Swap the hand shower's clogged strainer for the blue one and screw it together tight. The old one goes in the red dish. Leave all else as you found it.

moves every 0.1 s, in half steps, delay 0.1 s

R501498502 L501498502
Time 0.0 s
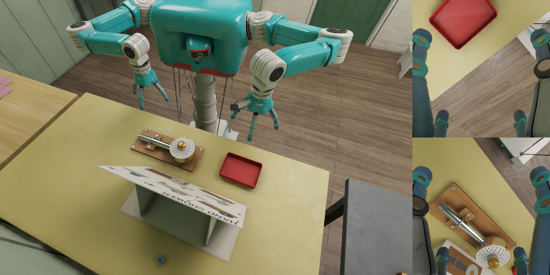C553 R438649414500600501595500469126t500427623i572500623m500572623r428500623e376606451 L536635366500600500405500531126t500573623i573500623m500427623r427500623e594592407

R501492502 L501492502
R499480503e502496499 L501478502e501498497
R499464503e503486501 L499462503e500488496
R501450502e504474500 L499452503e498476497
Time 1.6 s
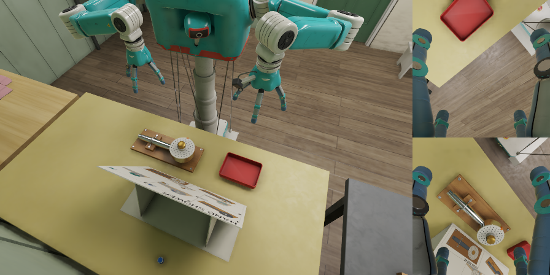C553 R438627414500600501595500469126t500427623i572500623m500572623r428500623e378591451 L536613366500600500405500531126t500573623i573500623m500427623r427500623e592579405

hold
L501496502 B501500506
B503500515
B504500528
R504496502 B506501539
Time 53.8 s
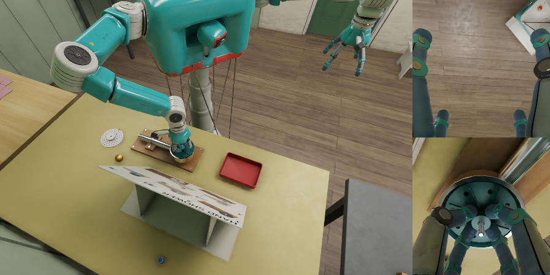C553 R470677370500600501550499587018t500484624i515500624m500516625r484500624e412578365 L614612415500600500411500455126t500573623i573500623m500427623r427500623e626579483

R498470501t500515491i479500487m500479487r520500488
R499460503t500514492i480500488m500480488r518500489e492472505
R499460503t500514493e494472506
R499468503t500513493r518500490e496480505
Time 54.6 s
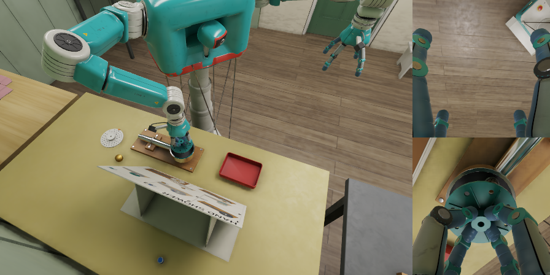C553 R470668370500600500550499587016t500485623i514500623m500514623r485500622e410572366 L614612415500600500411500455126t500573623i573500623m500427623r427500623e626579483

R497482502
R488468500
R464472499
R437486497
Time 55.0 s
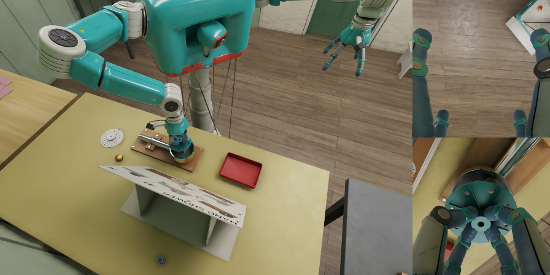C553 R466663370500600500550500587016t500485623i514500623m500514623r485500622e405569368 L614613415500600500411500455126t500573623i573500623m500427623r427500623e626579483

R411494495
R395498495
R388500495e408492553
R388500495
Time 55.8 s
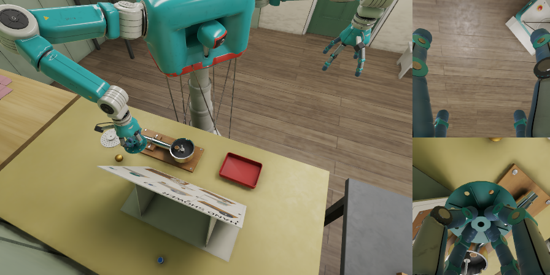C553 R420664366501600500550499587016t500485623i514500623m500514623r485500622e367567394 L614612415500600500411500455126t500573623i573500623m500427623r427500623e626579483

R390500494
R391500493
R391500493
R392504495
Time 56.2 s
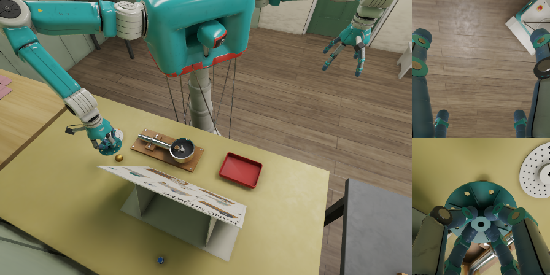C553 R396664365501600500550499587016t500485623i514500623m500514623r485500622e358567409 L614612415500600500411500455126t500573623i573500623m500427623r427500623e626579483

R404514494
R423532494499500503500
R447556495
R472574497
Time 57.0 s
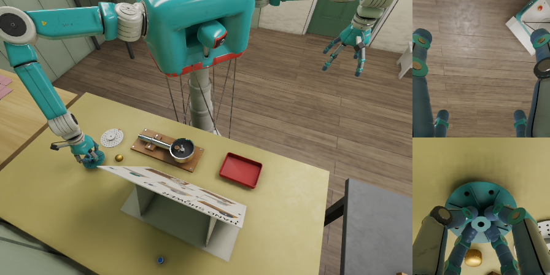C553 R377688363500600501550500587016t500485623i514500623m500514623r485500622e362573399 L614612415500600500411500455126t500573623i573500623m500427623r427500623e626579483

R501512502
hold
R500496500
hold
Rt500510495i485499492m500484492r514499493
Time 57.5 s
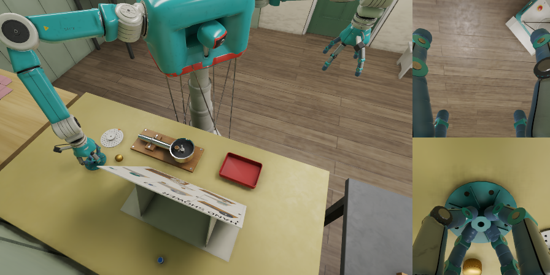C553 R377690363500600500550500587016t500485623i514500623m500514623r485500622e362574398 L614612415500600500411500455126t500573623i573500623m500427623r427500623e626579483

R500498500t500504499i495500498m500494498r505500498
R500500500t500499500i501500500m500501500r499500500
Rt500498500i502500500m500502500r498500500
R498496501t500497499i503500499m500503499r497500499
R499486503t500496499i504500499m500504499r496500499
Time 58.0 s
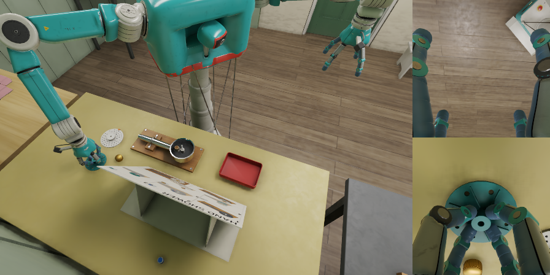C553 R377690363500600500550500587020t500483623i517500624m500517624r483500623e362574398 L614612415500600500411500455126t500573623i573500623m500427623r427500623e626579483

R501474502t500494500i507500500m500507500r494500500
R501456502m500505500r496500501
R498438501
R499428503i501500500
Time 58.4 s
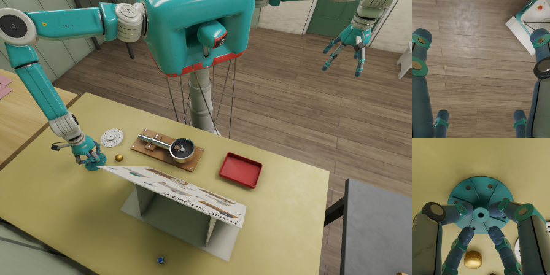C553 R377683363500600500550500587032t500477623i523500623m500522623r478500623e359570405 L614612415500600500411500455126t500573623i573500623m500427623r427500623e626579483

R499430503r499500500
R498444501
R498462501
R501480502
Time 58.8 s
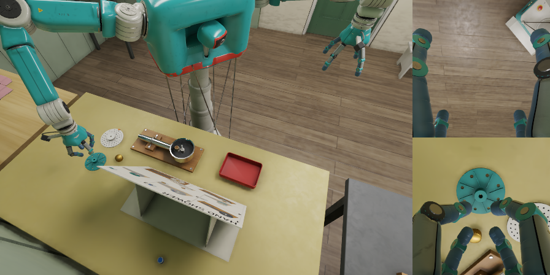C553 R377670363500600500550500587033t500477623i523500623m500523623r477500623e356567413 L614612415500600500411500455126t500573623i573500623m500427623r427500623e626579483

R500492500
hold
R498498501
Ri501500500m500501500
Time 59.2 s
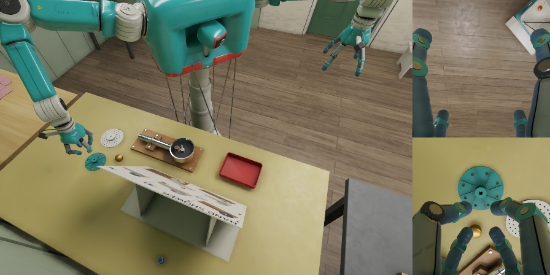C553 R377668363500600500550500587033t500477623i523500623m500523623r477500623e356566414 L614612415500600500411500455126t500573623i573500623m500427623r427500623e626579483

Rt500493502i510500503m500507502r490500503
Rt500477505i533500504m500523505r467500504
Rt500463503i555500496m500539503r445500496
Rt500463498i559500484m500541497r441500484
Rt500473495m500529495
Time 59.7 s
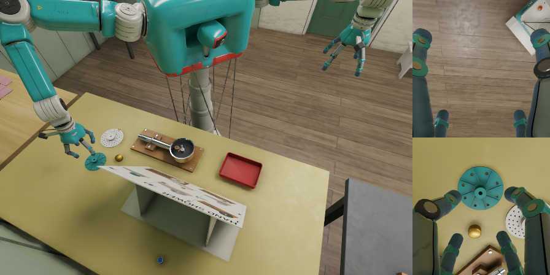C553 R377668363500600500550500587091t500447628i564500626m500552628r436500626e356566414 L614612415500600500411500455126t500573623i573500623m500427623r427500623e626579483

Rr479500487
Ri509500493m500506498r490500492
Rr495500496
R501496502t500504500i503500497m500496499
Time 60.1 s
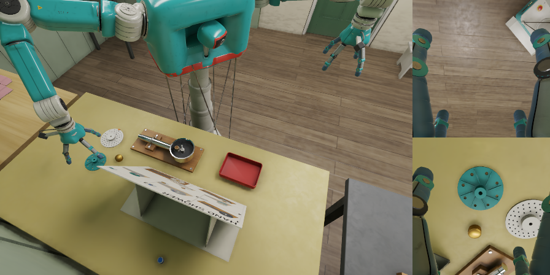C553 R377668363500600500550500587126t500428623i594500610m500572624r405500610e356566414 L614612415500600500411500455126t500573623i573500623m500427623r427500623e626579483

R504486502t500513500m500488500
R508476502
R525474503499500498500t500510499m500489499
R544478506t500506500m500490500
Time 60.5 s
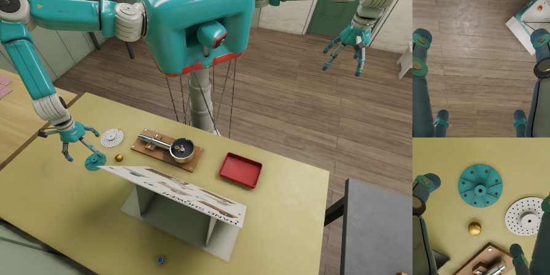C553 R379665363500600500550500587108t500440623i594500611m500561624r403500608e356566416 L614612415500600500411500455126t500573623i573500623m500427623r427500623e626579483

R564486507t500505500m500489500
R577494510t500505500m500488500
R584498509t500506500m500489500
R585498510t500507500m500489500
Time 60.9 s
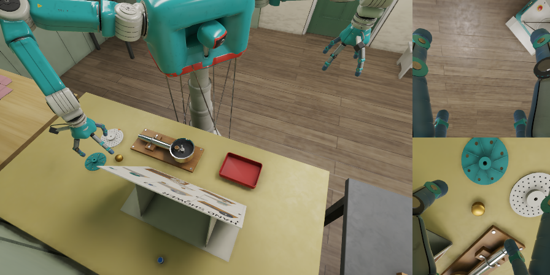C553 R394663365500600500550500587087t500447623i593500611m500548623r404500608e357567410 L614612415500600500411500455126t500573623i573500623m500427623r427500623e626579483

R585496510t500508500m500495500
R585496510t500508500m500496500
R584496509t500507500
R585498508t500499500m500495499e541504438
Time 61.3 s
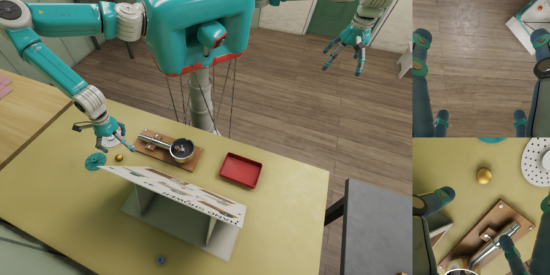C553 R413663367500600500550500587071t500456623i593500611m500541623r404500608e363569399 L614612415500600500411500455126t500573623i573500623m500427623r427500623e626579483

R585498510t500504499i501500499m500489498r502500501e548506437
R585496510t500503500i503500498m500497500r501500500
R583498511t500510499i501500499m500492499r502500501
R585496510t500501500i503500497m500506501r498500499
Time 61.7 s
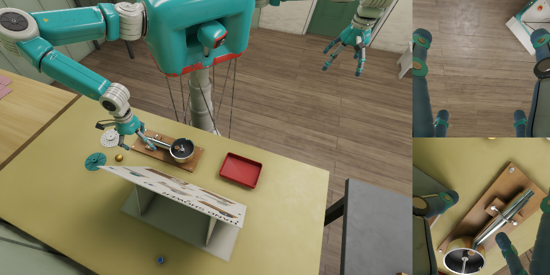C553 R432663369500600500550500587060t500460623i594500611m500534623r406500610e374571385 L614612415500600500411500455126t500573623i573500623m500427623r427500623e626579483

R585496510r499500500
R584496509r499500499
R582496510m500503500
R577498510
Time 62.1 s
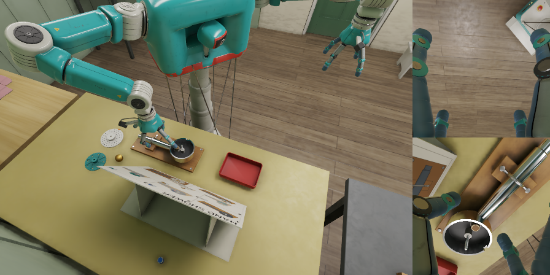C553 R450662371500600500550500587064t500461623i596500609m500538623r405500609e389574374 L614612415500600500411500455126t500573623i573500623m500427623r427500623e626579483

R562508508
R546518506r498500498e551512475
R527526505r498500498
R510524501r498500498
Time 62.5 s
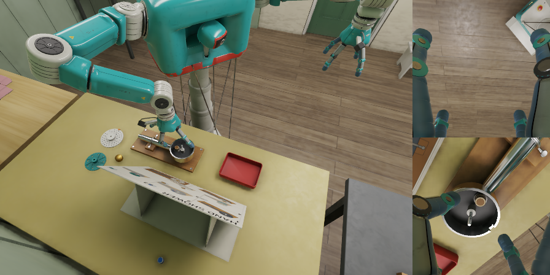C553 R463665373500600500550500587065t500461623i596500608m500539623r408500612e400577368 L614612415500600500411500455126t500573623i573500623m500427623r427500623e626579483

R501514502r498500498
Rr498500498
hold
hold
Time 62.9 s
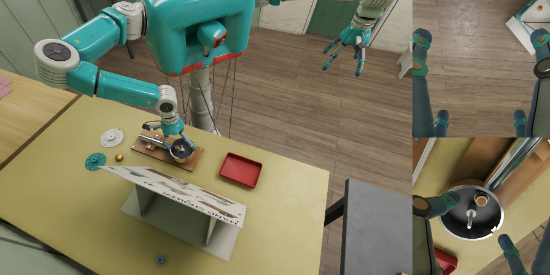C553 R464668373500600500550500587065t500461623i596500608m500539623r409500613e401578368 L614613415500600500411500455126t500573623i573500623m500427623r427500623e626579483

R498500501t500504500m500496500r494500495
Rt500512500m500488500
R498502501m500488500
R500504500500502500500t500512500m500488500
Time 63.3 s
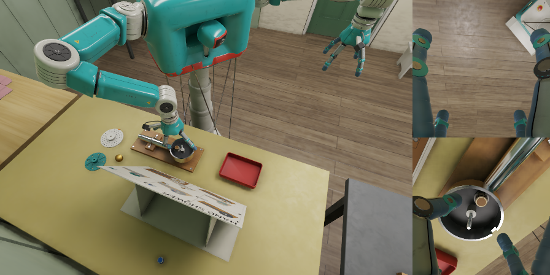C553 R464669373500600500550500587051t500468623i596500608m500533623r406500610e401578368 L614612415500600500411500455126t500573623i573500623m500427623r427500623e626579483

R500504500t500512500m500488500
R498506501t500502500m500496499
R499508503t500507498i497500503m500489496r501500501
R499508503500502500500t500502500i500500501m500497500r500500499
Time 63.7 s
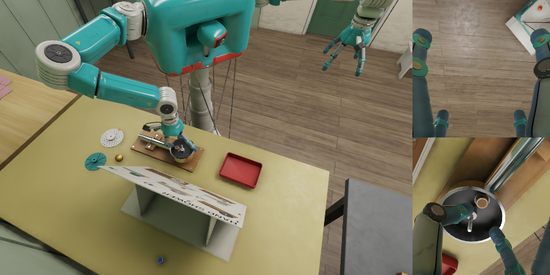C553 R464671372500600500550500586030t500478623i596500608m500522623r404500609e401580367 L614612415500600500411500455126t500573623i573500623m500427623r427500623e626579483

R500506500t500506498i499500501m500493498r501500500
R500506500t500501501i501500499m500501502r499500499
R499508503t500502499i501500499m500498499r498500498
R499506503500502500500t500506497i499500500m500491496r499500499
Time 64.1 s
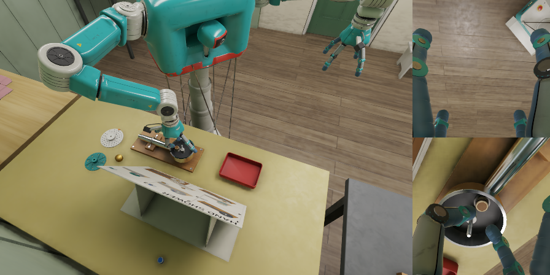C553 R464673372500600500551500586021t500483622i594500610m500517622r407500611e402581367 L614612415500600500411500455126t500573623i573500623m500427623r427500623e626579483

R498504501t500501500i502500498m500498500r497500498
R500504500t500504499i501500499m500493498r499500499
Rt500507497i499500501m500489495r502500501
R499504503t500497502i502500498m500505502r498500498
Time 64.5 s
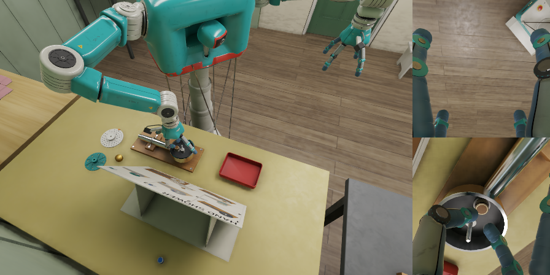C553 R464675372500600500552500585010t500487621i593500612m500511620r406500611e402582367 L614612415500600500411500455126t500573623i573500623m500427623r427500623e626579483

R498516501t500494503i503500497m500509504
R498526501
R498526501t500497501i502500498
R499522503
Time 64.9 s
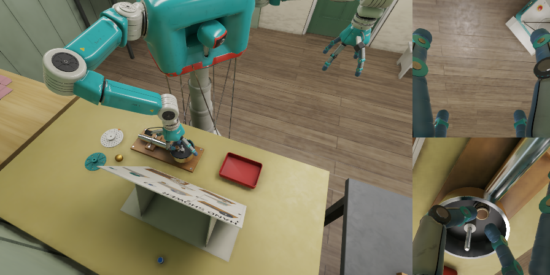C553 R464679373500600501552500585019t500483623i592500612m500516623r405500609e403585366 L614612415500600500411500455126t500573623i573500623m500427623r427500623e626579483

Ri502500498
R498502501
hold
hold
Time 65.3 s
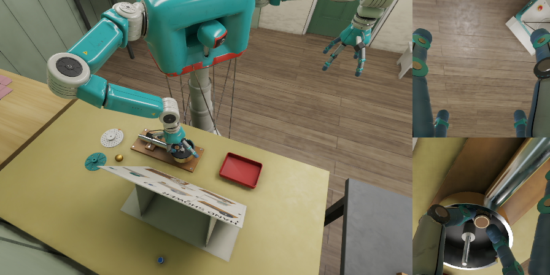C553 R464681373500600500552500585021t500483623i590500614m500517623r404500609e404587366 L614612415500600500411500455126t500573623i573500623m500427623r427500623e626579483

Rt500503500i506500495m500496500
R498498501500502500500t500504500m500495500
Rt500504500m500495500
Rm500499500
Rt500502499i500500499m500496498r501500501
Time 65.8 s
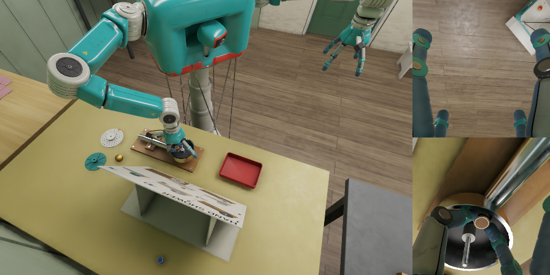C553 R464681373500600500553500585015t500486623i595500610m500514624r404500609e404587366 L614612415500600500411500455126t500573623i573500623m500427623r427500623e626579483

Ri499500501r503500503
R501496502t500503499i498500501m500495498r504500503
R501488502i499500500
R499478503
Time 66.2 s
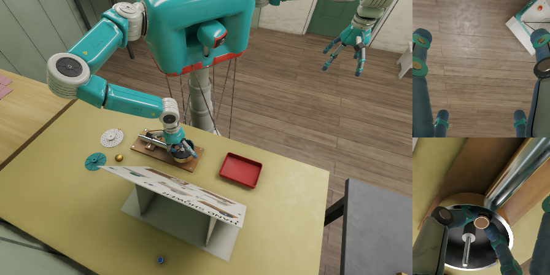C553 R464681373500600500553500585015t500486623i593500611m500514623r408500612e404586366 L614612415500600500411500455126t500573623i573500623m500427623r427500623e626579483

R498464501i498500502r502500501
R498454501
R501456502
R501464502
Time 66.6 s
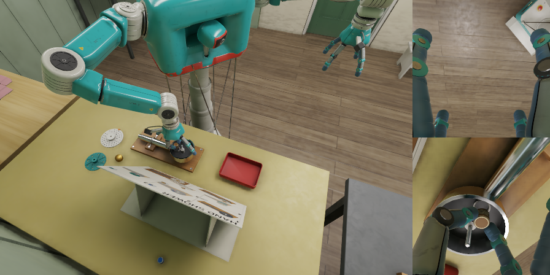C553 R464674373500600500553500585015t500486623i592500613m500514623r410500613e401581367 L614612415500600500411500455126t500573623i573500623m500427623r427500623e626579483

R499480503
R498492501i501500499r500500501
hold
hold
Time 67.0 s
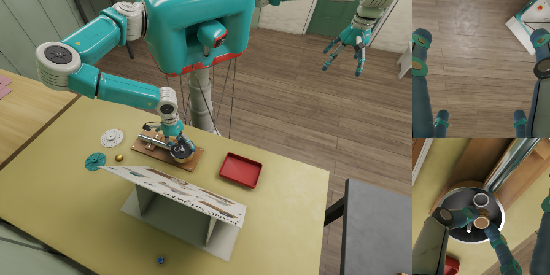C553 R464670373500600500553500585015t500486623i591500613m500514623r409500613e401580367 L614612415500600500411500455126t500573623i573500623m500427623r427500623e626579483

R501478502i499500501r500500499
R503460501r498500498e500472504
R518460495500508500500i499500501r499500499
R540470489500518500500i501500499r501500500
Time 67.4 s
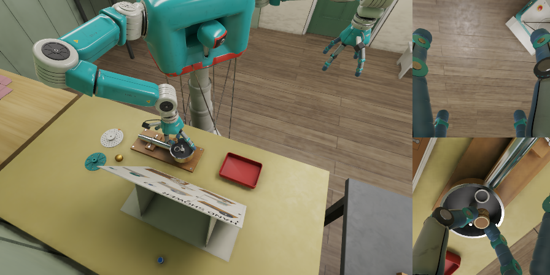C553 R465665372500600500553500585015t500486623i591500613m500514623r409500613e402576368 L614613415500600500411500455126t500573623i573500623m500427623r427500623e626579483

R566484477500530500500
R587498469500540500500
R598504469500544500500
R603506468499544498500
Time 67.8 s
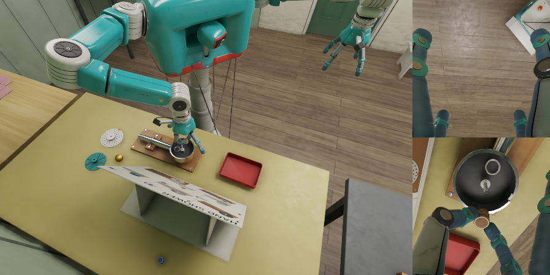C553 R481663367500600501573500568015t500486623i590500614m500514623r411500613e418578364 L614612415500600500411500455126t500573623i573500623m500427623r427500623e626579483

R602504466499544498500
R601504465499544498500
R603504465499544498500e598520509
R602506466500544500500
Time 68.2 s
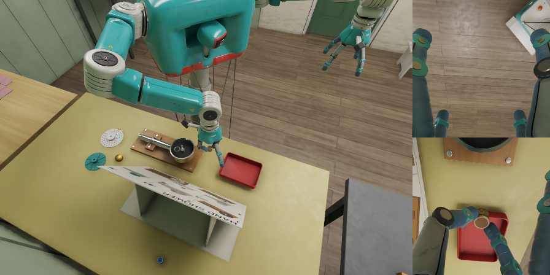C553 R504665359500600501592500540015t500486623i590500614m500514623r411500613e439584364 L614612415500600500411500455126t500573623i573500623m500427623r427500623e626579483

R596510468500544500500
R585520470499544498500
R565540476497544499500
R543556485497540499500
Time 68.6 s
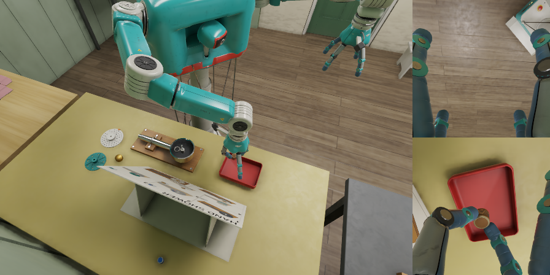C553 R524669352500600501600500507015t500486623i590500614m500514623r411500613e460593370 L614613415500600500411500455126t500573623i573500623m500427623r427500623e626579483

R522556491499528498500
R507544496499516498500
R500524500
hold
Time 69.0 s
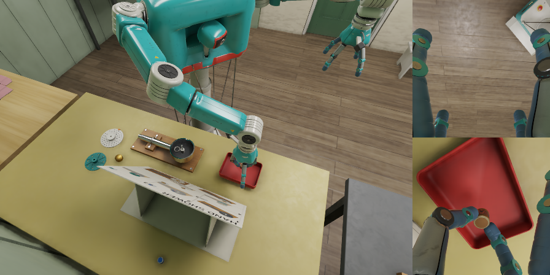C553 R529681350500600501599500488015t500486623i590500614m500514623r411500613e465601374 L614613415500600500411500455126t500573623i573500623m500427623r427500623e626579483

hold
hold
R498508501
R498522501
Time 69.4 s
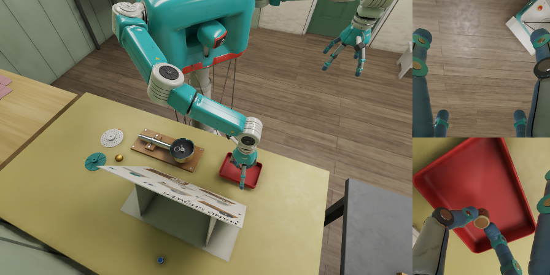C553 R529681350500600500599500488015t500486623i590500614m500514623r411500613e465602375 L614612415500600500411500455126t500573623i573500623m500427623r427500623e626579483

R498528501
R498526501
R499520503
R499512503
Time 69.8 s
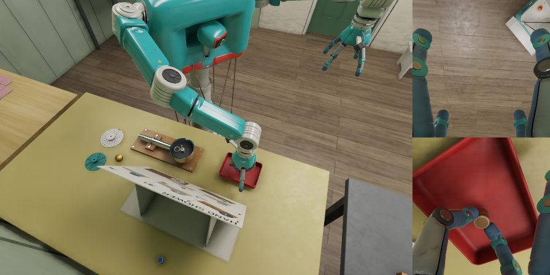C553 R529688350500600500599500489015t500486623i590500614m500514623r411500613e467606377 L614613415500600500411500455126t500573623i573500623m500427623r427500623e626579483

hold
R500498500
hold
hold
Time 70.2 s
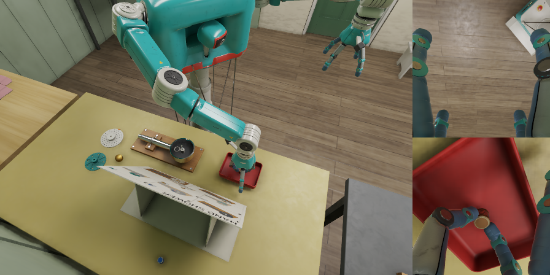C553 R529689350500600500599500489014t500486623i590500614m500514623r411500613e467607377 L614612415500600500411500455126t500573623i573500623m500427623r427500623e626579483

Ri502500498m500497499r499500500
R499496503t500501500i501500499m500499500
Rt500499500i501500500m500501500r501500500
R498496501t500498500m500502500r501500500
Rt500496500m500503500
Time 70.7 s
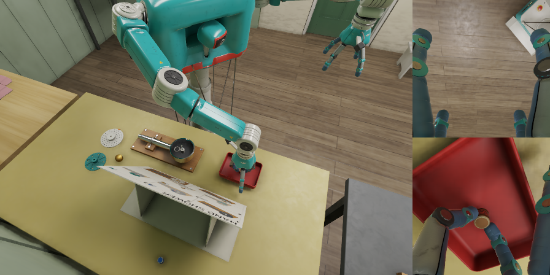C553 R529689350500600500599500489016t500485624i589500615m500515624r411500614e467607377 L614612415500600500411500455126t500573623i573500623m500427623r427500623e626579483

R498494501t500495500i501500500m500504500
R499482503t500495500i504500497m500505500r497500498e501482494
R498466501i505500496e495470489
R497440499m500502499r497500498
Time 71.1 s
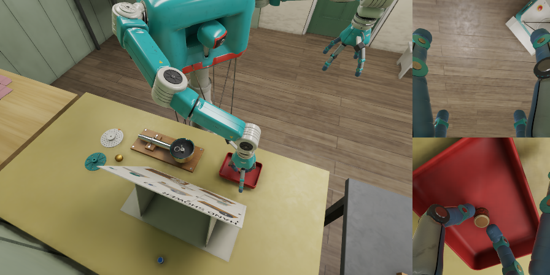C553 R529686350500600500599500489026t500480624i591500613m500519624r410500612e466603376 L614612415500600500411500455126t500573623i573500623m500427623r427500623e626579483

R492420498500496500500i504500497r497500499
R479408490500486500500r498500499
R467408481500476500500r497500498
R453412471500470500500i502500498
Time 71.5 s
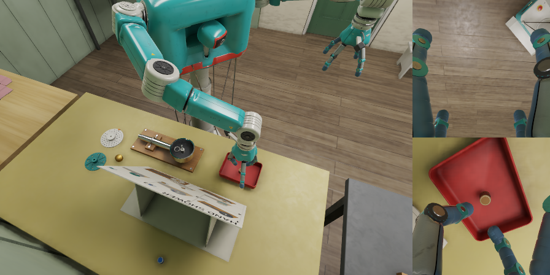C553 R526669348500600500600500496028t500479624i595500610m500520623r406500610e458591370 L614613415500600500411500455126t500573623i573500623m500427623r427500623e626579483

R442420464500466500500
R438422461500464500500e439448482
R436424462501464502500
R435424461501466502500
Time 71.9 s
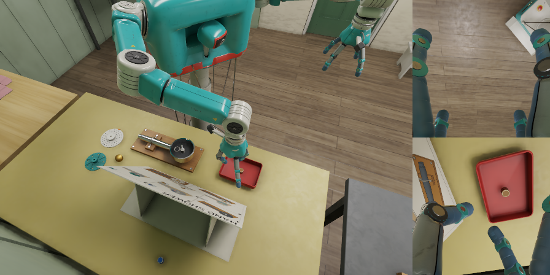C553 R513652340501600500598500522028t500479624i594500610m500521623r404500609e445580365 L614613415500600500411500455126t500573623i573500623m500427623r427500623e626579483

R437426460500466500500
R437426460500466500500
R438426461500464500500
R439426463498464501500
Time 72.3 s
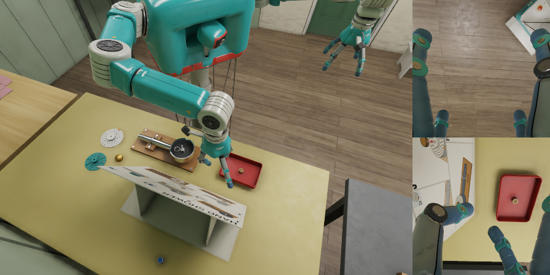C553 R499636330500600500588500547028t500479624i594500610m500521623r404500609e434573364 L614612415500600500411500455126t500573623i573500623m500427623r427500623e626579483

R438426461498466501500e463468505
R439430463500466500500e470470505
R444432467500466500500e477472505
R458448475501472502500
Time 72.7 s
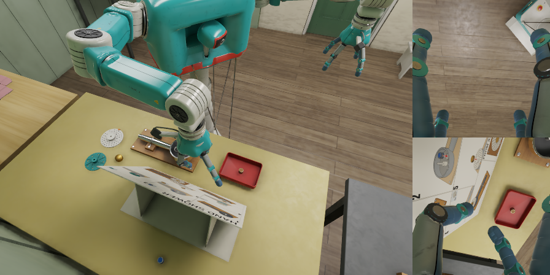C553 R486621321500600500573500568028t500479624i594500610m500521623r404500609e426567365 L614612415500600500411500455126t500573623i573500623m500427623r427500623e626579483

R470464483498480501500
R486482492498490501500
hold
hold
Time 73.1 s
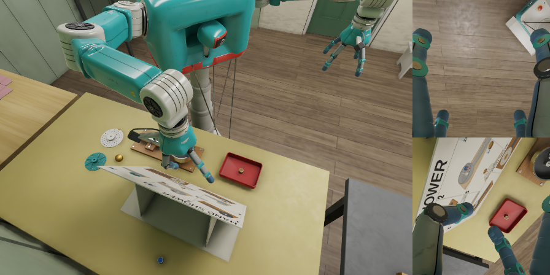C553 R481614318500600499564500577028t500479624i594500610m500521623r404500609e425565366 L614612415500600500411500455126t500573623i573500623m500427623r427500623e626579483

hold
R497498502
R493498504 B501500501
R492498505 L500496504 B502500503
R493496504500502500500 L503496508500498500500 B502500506
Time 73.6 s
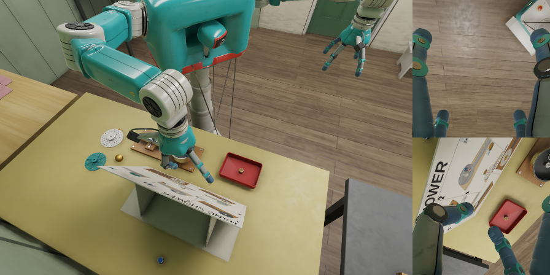C553 R480614318500600499564501577028t500479624i594500610m500521623r404500609e424565365 L614612415500600500411500455126t500573623i573500623m500427623r427500623e626579483

R493496507 L505498511 B503500509
R489496512 L504498514500498500500 B504500511
R482498513500502500500 L503496512 B504501512
R475498513500504500500 L502496511500498500500 B505501513
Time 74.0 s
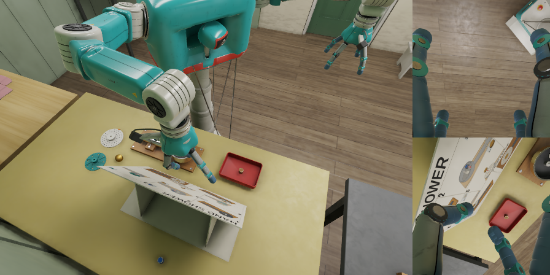C553 R482614318500600499563501578028t500479624i594500610m500521623r404500609e424565362 L617613419500600500413501451126t500573623i573500623m500427623r427500623e627579488

R471496514500504500500 L503498508 B506502514
R466498514500504500500 L504498507 B507503515
R463498516502506499500 L504498507 B507503515
R457498518502508499500 L502498506 B507504515
